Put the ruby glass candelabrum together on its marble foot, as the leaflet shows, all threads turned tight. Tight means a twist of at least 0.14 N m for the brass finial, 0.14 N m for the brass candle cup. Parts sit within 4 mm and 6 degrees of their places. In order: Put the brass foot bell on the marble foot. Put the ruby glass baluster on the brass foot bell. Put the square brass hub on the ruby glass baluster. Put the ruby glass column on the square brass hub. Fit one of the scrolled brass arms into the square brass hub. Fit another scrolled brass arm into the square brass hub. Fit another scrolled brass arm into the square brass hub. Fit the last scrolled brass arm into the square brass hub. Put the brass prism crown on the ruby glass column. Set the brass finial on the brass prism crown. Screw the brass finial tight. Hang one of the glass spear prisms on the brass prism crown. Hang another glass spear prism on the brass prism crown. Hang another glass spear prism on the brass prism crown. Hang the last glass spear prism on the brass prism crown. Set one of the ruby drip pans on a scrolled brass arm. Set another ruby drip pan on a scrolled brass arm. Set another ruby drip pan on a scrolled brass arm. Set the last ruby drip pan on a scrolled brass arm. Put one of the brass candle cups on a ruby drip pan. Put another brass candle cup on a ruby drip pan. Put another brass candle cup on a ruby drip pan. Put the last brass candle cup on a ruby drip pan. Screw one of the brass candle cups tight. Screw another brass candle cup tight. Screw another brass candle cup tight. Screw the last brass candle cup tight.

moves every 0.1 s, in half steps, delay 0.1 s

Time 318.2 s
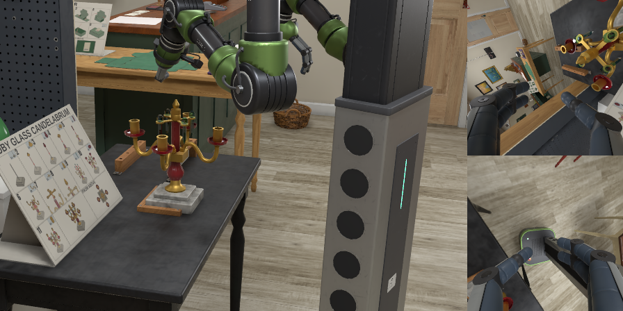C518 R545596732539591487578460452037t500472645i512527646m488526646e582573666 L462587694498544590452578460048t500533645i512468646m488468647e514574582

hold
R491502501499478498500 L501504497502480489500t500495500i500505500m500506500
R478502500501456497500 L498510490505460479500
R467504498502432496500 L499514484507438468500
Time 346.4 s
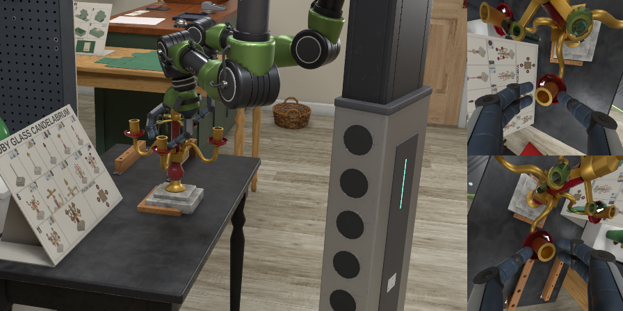C518 R471630731463589473423454456037t500472646i512526646m488527646e552573694 L458630673457590505590543498036t500527645i512474646m488474646e507575594

R496500505502362506500 L500498507503362493500
R498498504502382506500 L499498506501382494500
R498498501502414503500 L499498503501414497500
R500498500502450503500 L502498499501452497500
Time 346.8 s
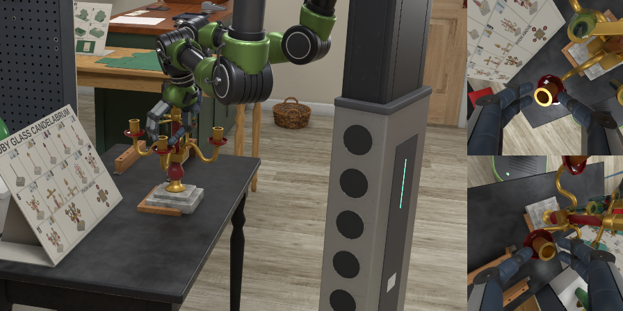C518 R470630732486588455471453417037t500472646i512526646m488527646e547571697 L458630674467591477571540558036t500527645i512474646m488474646e504575600

L502498499
hold
hold
hold
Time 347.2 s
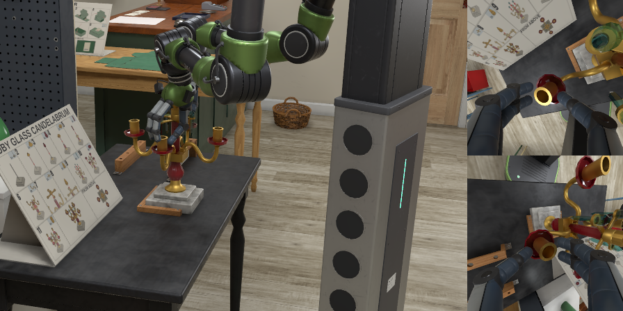C518 R470630732490588454480453414037t500472646i512526646m488527646e546571697 L458630674469592475566540564036t500527645i512474646m488474646e504575600

hold
R501504497t500504500i500496500m500497500 L502506499t500496500i500504500m500504500
R501508497t500512500i500488500m500489500 L502510499t500488500i500512500m500512500
R502508496t500512500m500489500
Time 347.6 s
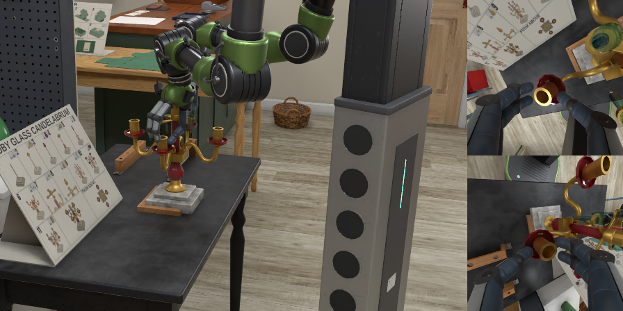C518 R470631732490588454480453414030t500476646i512523647m488524646e546571697 L458631674469592475566540564029t500523645i512477647m488477647e504575600

Rt500501500i500499500m500499500 Lt500497499i500502499m500502499
Rt500503498i500498498m500500499 Lt500496498i500503498m500502498
Rt500507496i500495497m500497498 Lt500492496i500507497m500506497
Rt500510496i500492497m500493498
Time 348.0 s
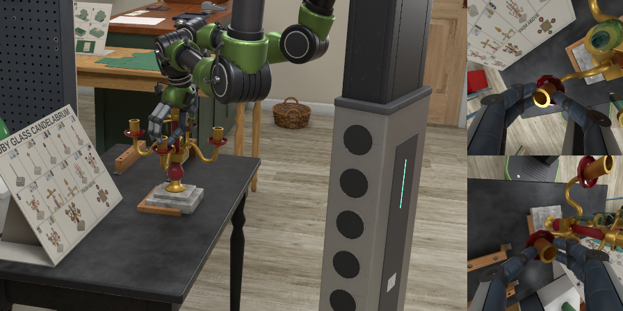C518 R470632732490588454479453414022t500481645i512520646m488520646e547571697 L458631674469592475566540564022t500520645i512480646m488481646e504575600

R502500499500504500500 L501500497500504500500t500491497i500508498m500507498
R503498498499528498500i500492498m500493498 L502500496501526502500
R505498497501558497500t500506499i500493499m500495499 L504500495499556503500
R507498495499594496500t500505499i500495499m500496499 L504498492501592504500
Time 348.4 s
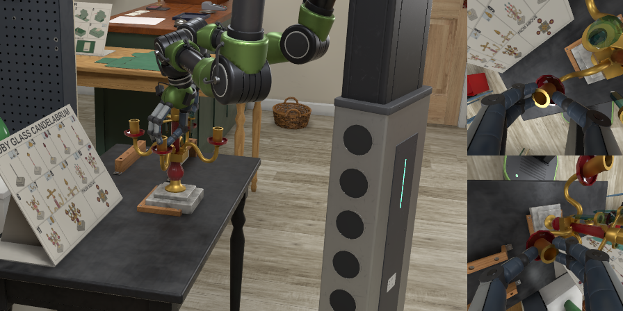C518 R470632732485588456468453418020t500481644i512519646m488519646e547571697 L458632674466592479573540555020t500519644i512481646m488482646e504575599

R509498492498622494500 L505498489499622506500
R508498490498638494500 L504500488500638507500t500495499i500506498m500504499
R506498488500646493500t500507498i500495498 L503500486500646507500
R505500489499648491500t500506498 L501500487499648506500t500494498
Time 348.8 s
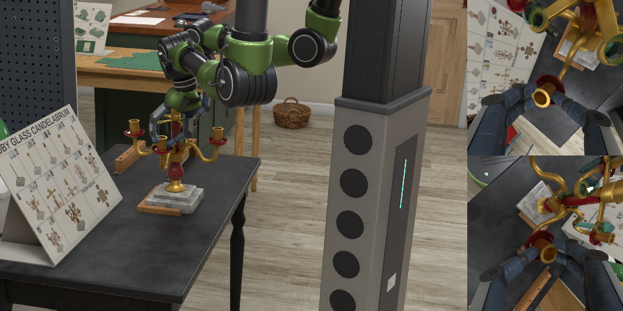C518 R471631731461589476420455460021t500481645i512519646m488519646e553573693 L458632673457590508590543493021t500519645i512481646m488482646e507575593

R504500488497648492500t500507498i500494498m500495499 L498500490499648506500t500493498i500507498m500505499
R500500490497648492500t500505499i500495499m500496499 L496500491499648506500t500492498i500508498
R499498488497648492500t500506498 L494500492499648506500t500492497m500506498
R498498490497648492500t500507497i500494498m500495498 L493498493500648507500t500491497i500509497
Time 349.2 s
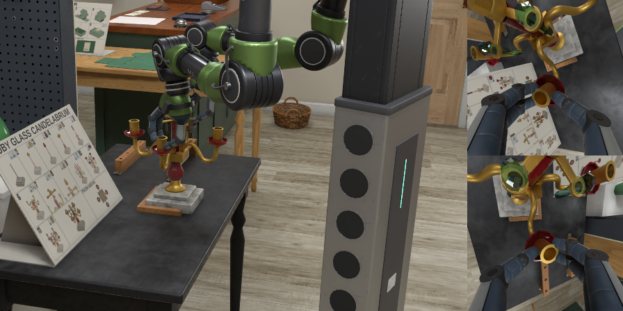C518 R471631730460591511416458534021t500481645i512519646m488519646e555574690 L457632672475589539553546429021t500519645i512481646m488482646e509575591

R496498491498648494500t500509497i500493498m500494498 L492500496500648507500m500507498
R495500493498650494500 L492498498500648507500
R494500495497650492500i500492497m500493498 L493498500498648508500
R493498497497650492500 L494498502498648508500
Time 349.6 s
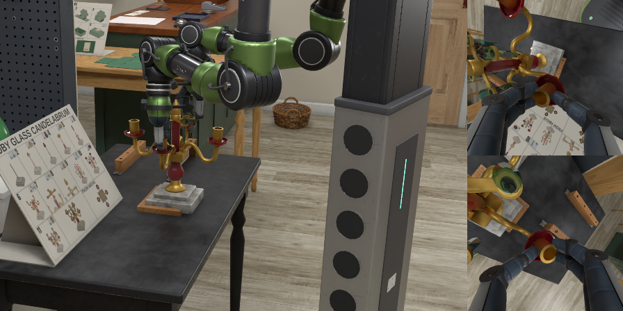C518 R470632729485592536469461587020t500482644i512519646m488519646e553573690 L457631672510588546481547414020t500519644i512481646m488482646e507575593

R492498498498648494500 L494500502500648507500
R493498500498648494500 L493498505500648507500
R494498502498648494500 L496498505500648507500
R493498505498648494500 L497498507501648509500
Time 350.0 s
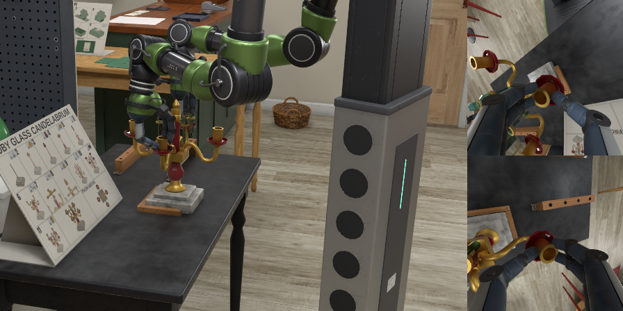C518 R469631730520592533543462582020t500481645i512518646m488518646e546571693 L456632673538589524421545458020t500519644i512481646m488482646e502575599

R495498506500648493500t500508498i500494499m500495499 L500496507501648509500
R496498508500648493500t500509497i500493498m500494498 L503498508500648507500
R498498508501646494500 L505496507500646507500
R500498507501630494500 L506498505501630504500
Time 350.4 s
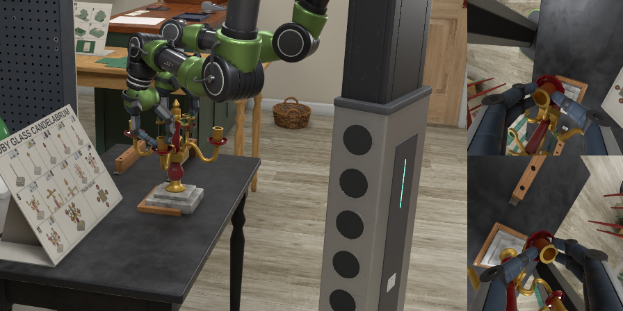C518 R469632730541591505588459523020t500481645i512518646m488519646e540569696 L456632674540591489415542531020t500519644i512481646m488482646e499574604

R502498506502606496500 L505498504502606503500
R502498503501566497500t500507498i500494498m500495498 L506498501501566502500
Rt500505499i500496499m500496499 L503498498501534502500
R502498499500510500500t500507498i500495498m500495498
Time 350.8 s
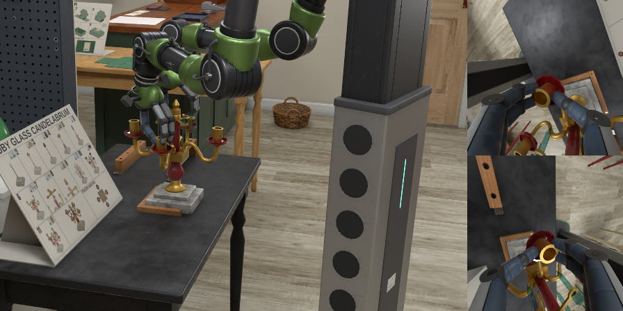C518 R469632731541590485588457480020t500481645i512518646m488519646e540568698 L456632674529592473438540567020t500519644i512481646m488482646e499574605

Rt500506499i500496499m500496499
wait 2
R502498499500502500500t500503499i500497499m500498499 L505498497499500498500t500496499i500504499m500503499
R502496499500498500500t500500499i500499500m500499500 L504498495499498498500t500501500i500501500m500501500
R501492497501474502500t500498500i500501500m500501500 L503494493501474497500t500501500i500498500m500498500
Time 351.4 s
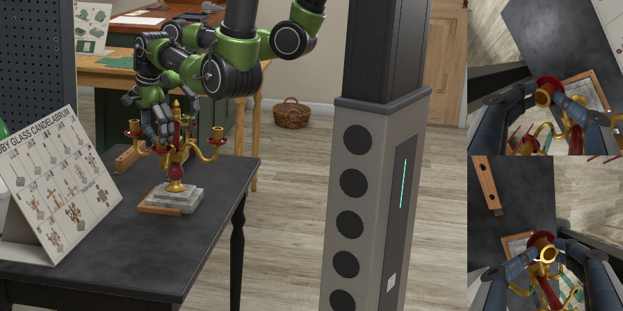C518 R469632731540590484588457479021t500481645i512519646m488520646e540569698 L456631674529592472439540568021t500520645i512481646m488482646e499574605

R501488494501442502500t500497500i500503500m500503500 L500490493501442497500t500502500i500497500m500497500
R502490492501404504500t500496500i500504500m500504500 L499490491499402496500t500503500i500496500m500495500
R504492488502378506500t500494500i500506500m500506500 L498494490499376496500t500505500i500494500m500493500
R505498487500360507500 L498498487500360493500t500505500
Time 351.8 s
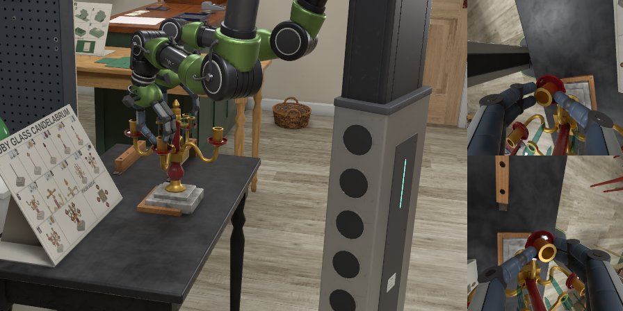C518 R469630730542591503589459519030t500476645i512523647m488523646e541569696 L456630674540591488416541535029t500524645i512477646m488478646e499574604

R505498487500354507500m500503500 L501498487501354494500
R508498490500352507500t500498500i500502500 L502498489501352494500
R508498494500352507500 L505498489498352494500
R509498496500352507500 L506500491498352494500
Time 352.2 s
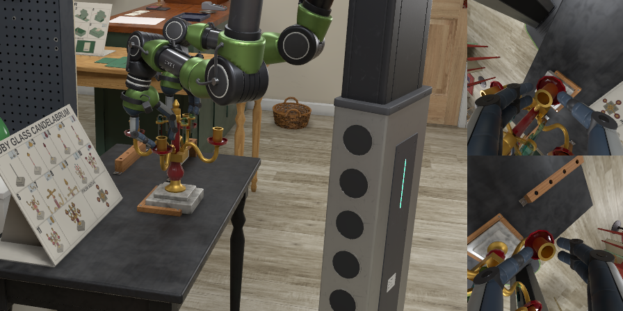C518 R470630729522592532547461579036t500473645i512526647m488526646e546571693 L456630672538589523419545462036t500527645i512474646m488474646e503575598

R510500498500352507500 L507500493498354494500
R510500498500352507500 L508500494498354494500
R512500499500352507500 L509500496500352493500
R511498502500352507500 L512500496500352493500
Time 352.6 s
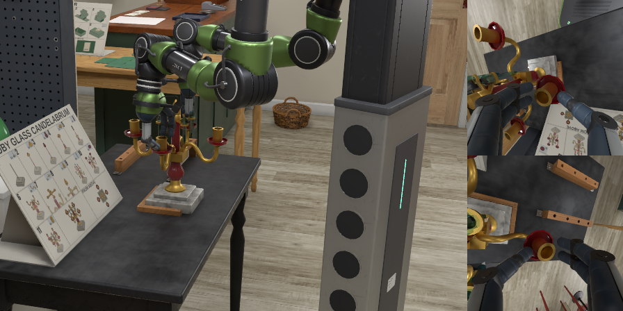C518 R470630730486592536473461588037t500472645i512526647m488526646e553573690 L457630672511588545476547415036t500527645i512474646m488474646e507575593

R511498505500352507500 L512498499500352493500
R508500504502352506500 L510498500500352493500
R506500505502352506500 L509498503500352493500
R505500507502352506500 L508500504500352493500
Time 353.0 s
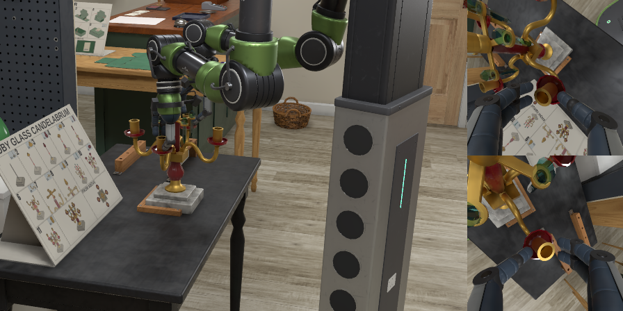C518 R471630730460591513418458539037t500472645i512526647m488526646e556574690 L458630673476589540549546426036t500527645i512474646m488474646e509575590

R503500508502352506500 L508500504500352493500
R501500509502350506500 L506500505500352493500
R500500507502350506500 L505498507500352493500
R497498507502350506500 L503498508500352493500
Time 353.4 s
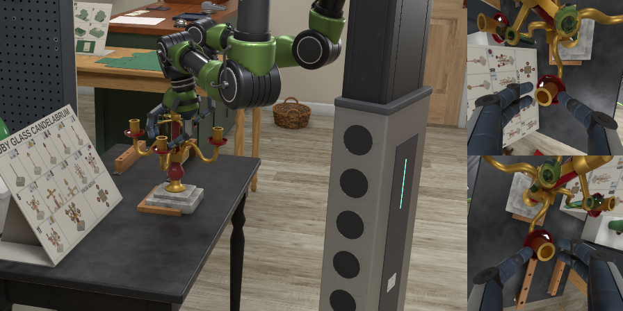C518 R471630731460589477418455465037t500472645i512526647m488526646e553573693 L458630673457590510589544488036t500527645i512474646m488474646e507575594

R496498505503356508500 L500498507502356492500
R496498505503372508500 L500498507502372492500
R498498504503396505500 L501498504501394494500
R498498501502432503500 L501498502501432497500
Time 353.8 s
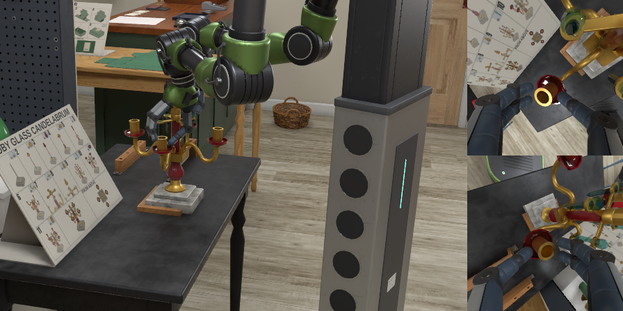C518 R470630732483588456466453419037t500472645i512526647m488526646e548571697 L458630674465591479574540553036t500527645i512474646m488474646e504575599

L502498499
hold
hold
hold
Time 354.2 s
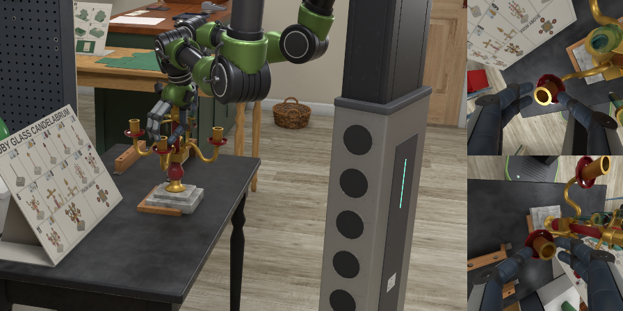C518 R470630732490588454479453414037t500472645i512526647m488526646e546571697 L458630674469592474566540564036t500527645i512474646m488474646e504575600

hold
R502504499t500508500i500491500m500492500 L502504499t500493500i500508500m500508500
R502510499t500512500i500488500m500488500 L502510499t500489500i500511500m500512500
Lt500489500i500511500
Rt500502499i500498499m500499499 Lt500499500i500501500m500501500
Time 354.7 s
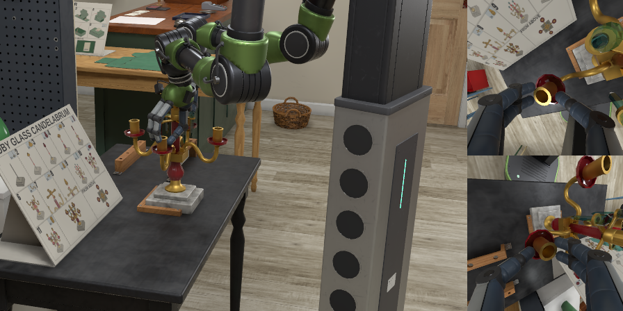C518 R470631732489588454479453414022t500480646i512520647m488519647e546571697 L458631674469592474566540564023t500520645i512480647m488481647e504575600

Rt500503498i500497498m500498498 Lt500497498i500503498m500502498
R501502497t500507496i500494496m500496497 Lt500493497i500507497m500506497
Ri500493497m500494498 Lt500493497
R501500497500504500500t500509497i500491497m500493498 L501500497500504500500t500491497i500509497m500508498
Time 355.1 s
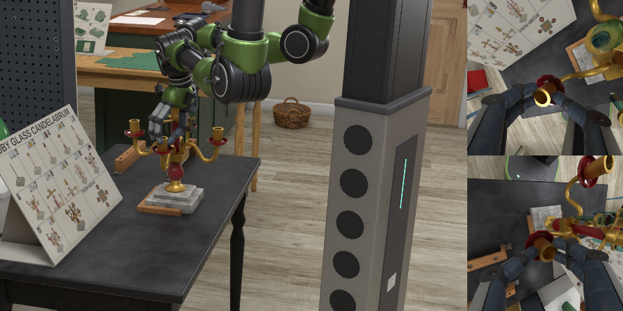C518 R470632732489588454479453414021t500481644i512519646m488519646e546571697 L458631674469592475566540564021t500519644i512480646m488481646e504575600

R503498498499526498500t500508498m500493498 L502500496501526502500
R507498495501556497500 L504500495499556503500t500492498
R508498494499594496500i500492498 L504500492501594504500
R509498492498622494500 L505500489499622506500
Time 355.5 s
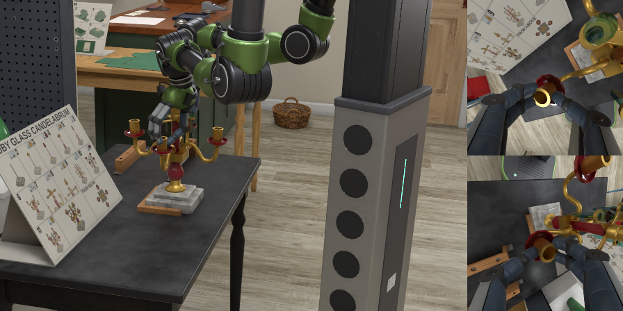C518 R470632732482588457464453419020t500481644i512519646m488518646e549572696 L458631674464591481576541551020t500518644i512481646m488482646e505575598

R508498490498640494500 L504500488499640506500
R506500488497646492500 L501500487499646506500
R504500488497648492500 L499500488499648506500
R504500488497648492500 L498500490499648506500
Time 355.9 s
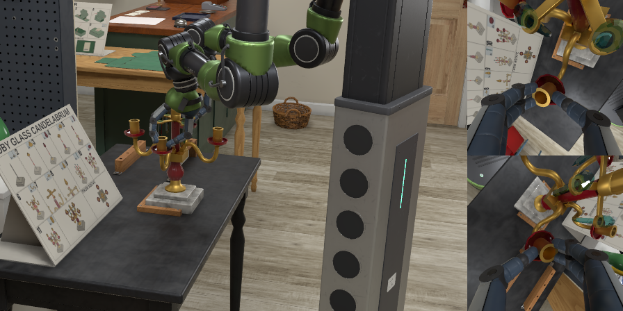C518 R471631731459589480416455469020t500481644i512519646m488518646e554573692 L458631673458590513588544483020t500518644i512481646m488482646e508575592

R501500487497648492500 L496500491499648506500
R499500488497648492500 L494500492500648507500
R498500490497648492500 L494500495500648507500
R496500491497648492500 L492500496500648507500
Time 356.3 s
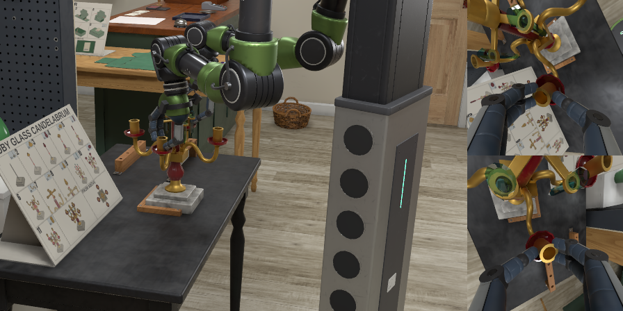C518 R471631730461591515420459543020t500482644i512519646m488518646e555574690 L457631672479589541545546424020t500519644i512481646m488482646e509575591

R494500492498648494500 L492500498500648507500
R493500493498648494500 L491500501500648507500
R492500496498650494500 L492498503500648507500
R492498498497650492500 L493498505498648508500
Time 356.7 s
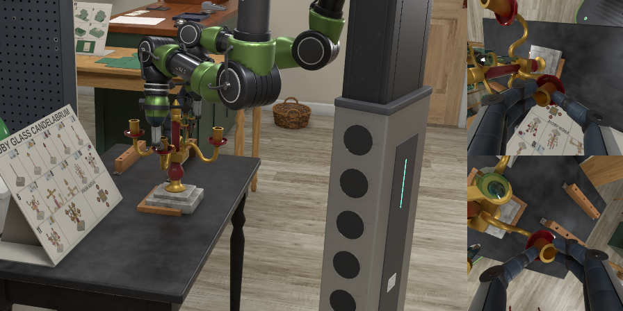C518 R470631729489592537478461589020t500482644i512519646m488518646e551573691 L457632672514588545472547416020t500519644i512481646m488482646e506575594

R493498500497650492500 L495498506500648507500
R492498503498648494500 L496498508500648507500
R493498505500648493500 L497498507501648509500
R496498508500648493500 L498498508501648509500
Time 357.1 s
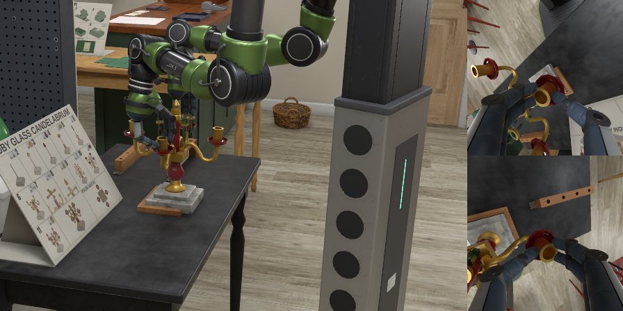C518 R469631730524592530551461577020t500481644i512519646m488518646e544571694 L456631673540589520417545466020t500519644i512481646m488482646e501575600

R497498509500648493500 L503498508500648507500
R500498510501644494500 L503498508502646506500
R501498509501628494500 L505498507502628506500
R502498506502606496500 L506498505502606503500
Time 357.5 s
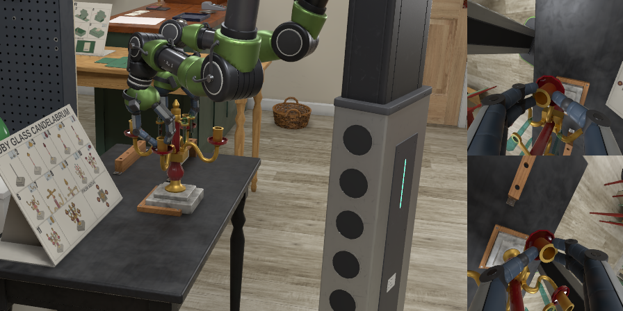C518 R469632730542591501590458514020t500481645i512518646m488518646e540569697 L456631674539591485418541540020t500519645i512482646m488482646e499574605

R501498504502568499500 L506498501501568502500
hold
Ri500495499m500490497 Li500509497m500503499
hold
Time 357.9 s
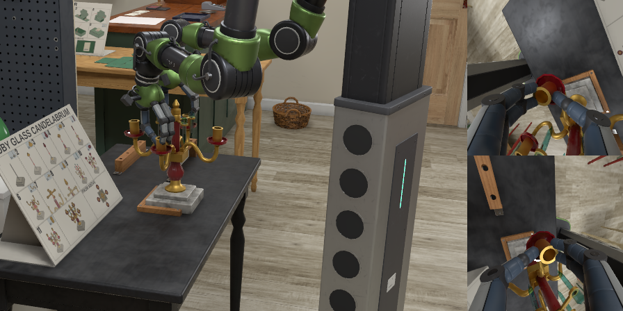C518 R469631731540590485588457480019t500482644i512516645m488520646e540569698 L456631675529592473438540568019t500519645i512481646m488485645e499574606

hold
R501500494499502498500t500505498i500497499m500492498 L504500495500502500500t500494498i500507498m500501499
R502500496500500500500t500502499i500499499m500497499 L504498495501498502500t500498500i500502500m500501500
R503496493502478513500t500499500i500501500m500501500 L504496492508476509500t500501500i500499500m500499500
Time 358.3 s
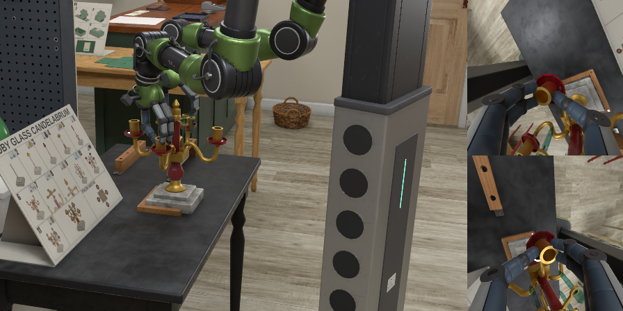C518 R469631731540590485588457479019t500482644i512516646m488520647e539568698 L456631675528592473439539568019t500519645i512480647m488485645e499574605

R504494492503450529500t500498500i500502500m500502500 L504494488517448517500t500502500i500498500m500498500
R508496490501418548500t500496500i500503500m500503500 L505498487523414533500t500503500i500497500m500496500
R513500491496400561500t500495500i500504500m500504500 L507502485525394543500t500504500i500496500m500495500
R513506494490400563500t500493501i500508501m500504500 L508506490521394548500t500507500i500495500m500491501
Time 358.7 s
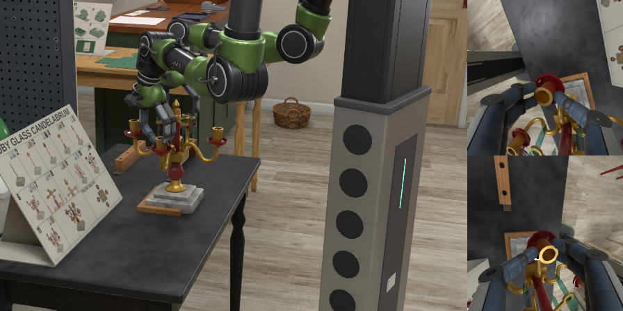C518 R469631730527596495596473507024t500479644i512519646m488523647e550572694 L456631674523597489416526548025t500522645i512478647m488482646e505575596

R509508499487412555500 L507508495515408546500
R501506502489440537500t500496501 L502504503508438533500t500503501
Ri500502500m500501500 L499504503
L498502501502488506500
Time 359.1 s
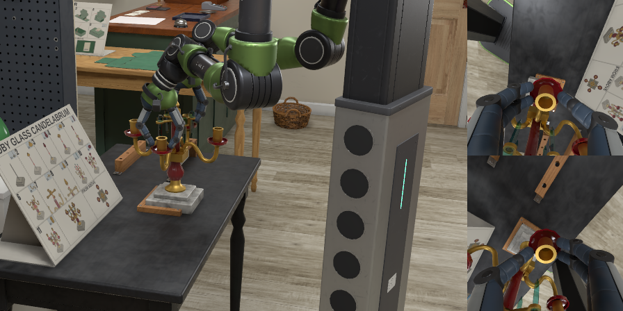C518 R470632730501600496586502551035t500473645i512526647m488526647e556573693 L457632673501600504400501503036t500528645i512474647m488475646e508575591

hold
hold
hold
hold
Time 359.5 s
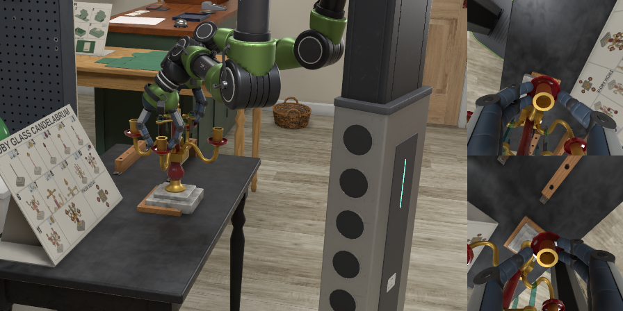C518 R469633730499600495585503553036t500473645i512526646m488526647e556573693 L456633673500600504400500500036t500527646i512474647m488474646e508575591

hold
R503500501
L500498500
hold
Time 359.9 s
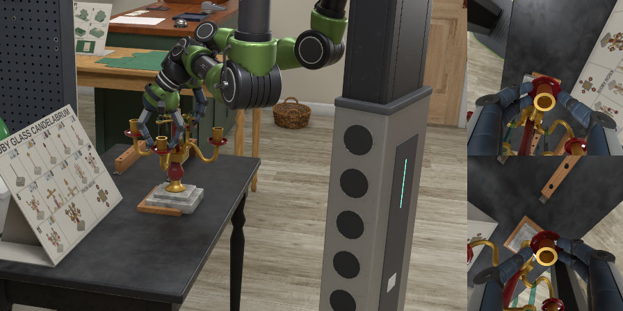C518 R470633730499600495585503553036t500473645i512526646m488526647e556573693 L457633673500600504400500501036t500527646i512474647m488474646e508575591

hold
hold
hold
Rt500507500i500493500m500492500 Lt500491500i500508500m500507500
Rt500512500i500488500m500488500 Lt500494499i500504499m500503500
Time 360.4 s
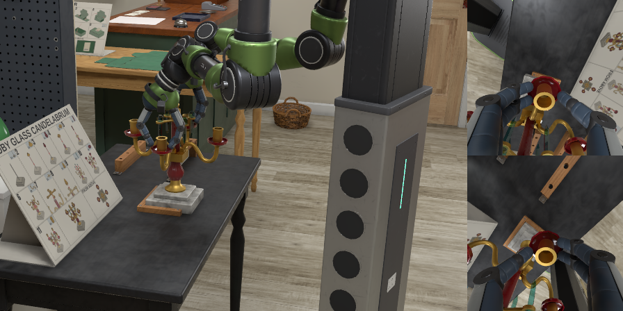C518 R470633730500600495585503553034t500474645i512525646m488525647e556573693 L457632673500600504400500501034t500526646i512475647m488475647e508575591

Lt500490497i500508498m500507498
Rt500505499i500496499m500495499 Lt500495500i500505500m500505500
Rt500512495i500492497m500490496
Rt500520490i500486494m500484493 Lt500503501i500503501m500499501
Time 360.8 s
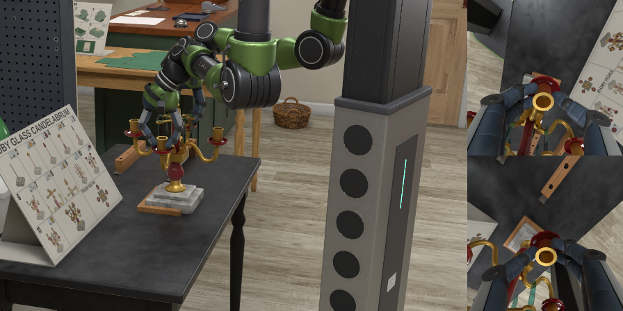C518 R470633730500600495585503553019t500482645i512517646m488518647e556573693 L457632673500600504400500501020t500518646i512481647m488481646e508575591

Rt500521489i500485493m500483492 Lt500495498i500503499m500503499
Rt500522489i500483493m500481492 Lt500486493i500509496m500510496
Lt500478490i500514494m500515494
Lt500481492
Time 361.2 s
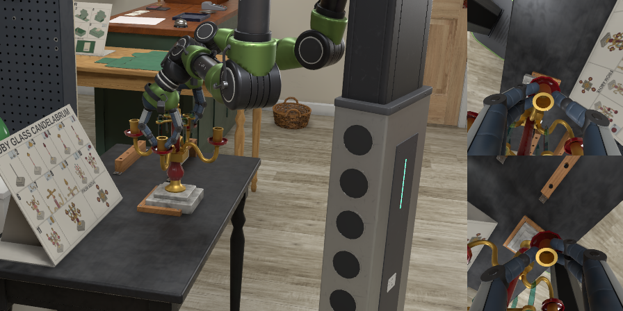C518 R470633730500600495585503553016t500483644i512516645m488517646e556573693 L457633673500600504400500501016t500516644i512484646m488482646e508575591

R502498499500510500500t500521490 L502498499500510500500t500482492i500514494m500516494
R502498499500532500500 L502498499501532502500
R502498499501560497500 L503500501499560503500t500482492i500515494m500517494
R503498501499590496500 L504500499501590504500t500480491i500516494m500518493
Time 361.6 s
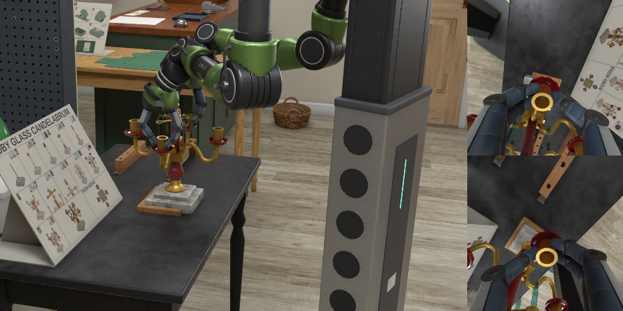C518 R470633730500600495591502541015t500484644i512515645m488517646e558574691 L456632673500600504401500515016t500515644i512484646m488482646e509575589

R500496500499602496500 L504500499501602504500
R499498498499598498500i500486495m500479492 L502498499502598506500
R497498499500576500500 L501498497502576506500i500518493m500516494
R499498498500546500500 L499498498502546503500
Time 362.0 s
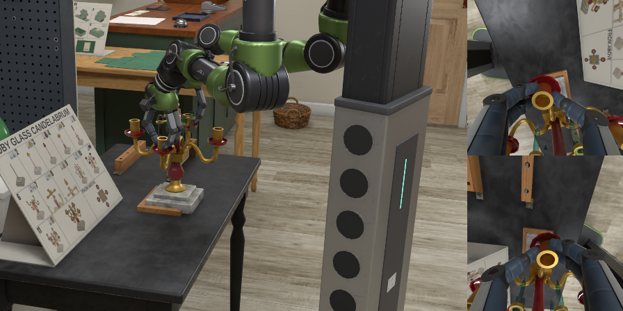C518 R470633731500600495599500489015t500484644i512513645m488519647e562575688 L457633674500600504422498562016t500516644i512482646m488484645e512575585

hold
Rt500520491i500489495m500476490
Ri500491496
Li500520492m500513495
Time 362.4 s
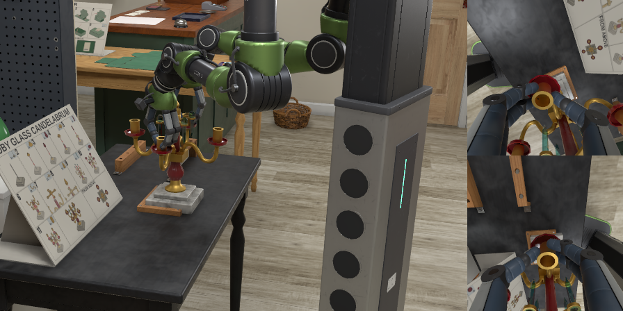C518 R470632731499600495598500480013t500485643i512511645m488519647e562575687 L457633674500600505428497569016t500516644i512482646m488484645e512575584

Rt500516493i500493497m500480492 Lt500483493i500516494m500511496
Rt500506498i500497499m500492498 Lt500494498i500506498m500504499
Rt500499500i500501500m500501500 Lt500501500i500499500m500499500
Rt500498500i500502500m500502500 Lt500502500i500498500m500498500
Rt500497500i500503500m500503500 Lt500503500i500497500m500496500
R501502494t500496500i500504500m500503500 Lt500503500i500496500m500496500
Rt500491501i500512501m500506500 Lt500508500i500494500m500492500
